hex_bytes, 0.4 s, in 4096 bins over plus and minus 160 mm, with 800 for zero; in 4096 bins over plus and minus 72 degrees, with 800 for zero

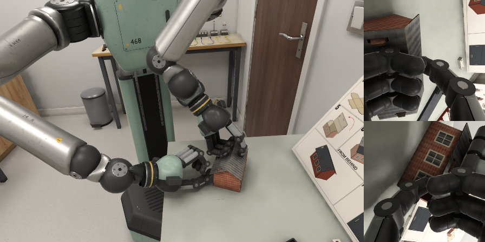R 39 434 421, 89 33 31, 17 -87 46, 0, tips 0 0 145, 23 11 108, 0 11 108, -23 11 108. L 126 392 449, 60 74 -32, 63 -68 -38, 0, tips 0 -1 145, 23 -9 107, 0 -11 108, -23 -11 108. Base. Camera 470, -4 54 84, 100 7 0

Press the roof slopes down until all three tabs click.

7F5809810800800800FFB8008008008008008008008008008008008007FC7FD7F878D7FA7F6FFF80080D8038008008008007F9812800800800800800800
